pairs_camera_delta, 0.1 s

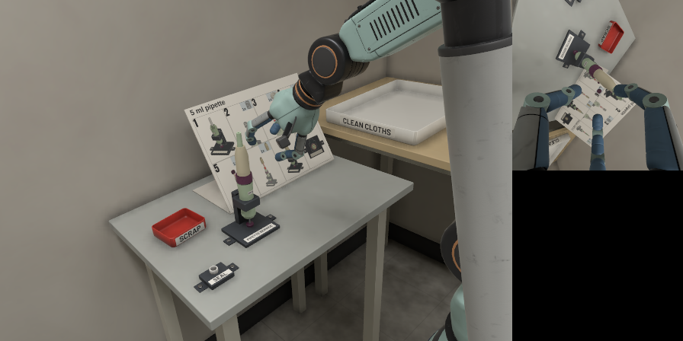R 28 -59 829, -40 47 79, -58 -80 17, 56, tips 0 -36 147, 31 18 147, -31 18 146. Base. Camera 1351, -10 -88 -46

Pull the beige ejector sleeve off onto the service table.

position x=-4 y=+3 z=+6 rotation rx=-2.3 ry=+1.1 rz=-1.6 grip=+1 thumb thumb_x=+0 thumb_y=+0 thumb_z=+0 index index_x=+1 index_y=+0 index_z=+0 middle middle_x=+0 middle_y=+0 middle_z=+0 | base forward=+0 left=+0 turn_left=+0.0
